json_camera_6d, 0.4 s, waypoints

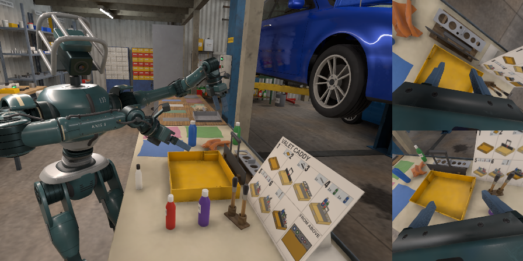R -68 44 873, 62 42 66, 61 27 -74, 110. L 123 -107 1138, 28 89 35, 45 20 -87, 60. Base. Camera 588, 4 -95 -31
{"right": {"position": [-0.068, 0.044, 0.873], "rotation": [0.488, -0.868, 0.091, 0.614, 0.267, -0.743], "gripper": 0.110}, "left": {"position": [0.123, -0.107, 1.138], "rotation": [0.848, -0.402, 0.347, 0.452, 0.204, -0.869], "gripper": 0.060}, "base": [0.000, 0.000, 0.000]}

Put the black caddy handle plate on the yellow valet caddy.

{"right": {"position": [-0.068, 0.044, 0.873], "rotation": [0.487, -0.868, 0.091, 0.614, 0.267, -0.743], "gripper": 0.110}, "left": {"position": [0.153, -0.077, 1.163], "rotation": [0.580, -0.410, 0.703, 0.798, 0.113, -0.592], "gripper": 0.060}, "base": [0.000, 0.000, 0.000]}
